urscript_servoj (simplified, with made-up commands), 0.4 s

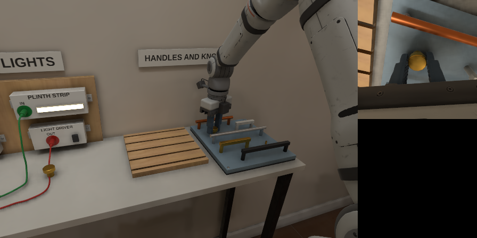R joints 22 34 99 0 48 154, 569 -210 40, 0 0 -100, 5 -100 0, 28. Torso joints 464. Camera 96 317 412, 71 -55 -43, -60 -80 3
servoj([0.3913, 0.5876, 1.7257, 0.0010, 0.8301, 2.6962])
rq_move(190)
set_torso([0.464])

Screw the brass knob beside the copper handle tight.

servoj([0.3912, 0.5878, 1.7256, 0.0008, 0.8301, 2.7024])
rq_move(155)
